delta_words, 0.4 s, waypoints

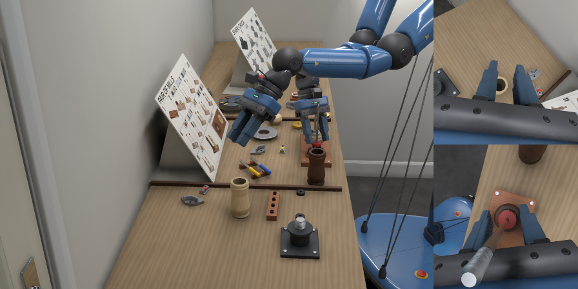R 278 719 1458, 14 89 -43, -95 0 -32, 44. L 30 570 1174, -57 71 -41, -59 0 81, 27. Base. Camera 1614, -2 45 89, 100 4 0

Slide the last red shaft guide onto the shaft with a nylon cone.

R left 4 up 60 away 6 tipaway 1 cw 1 L right 0 B500500500
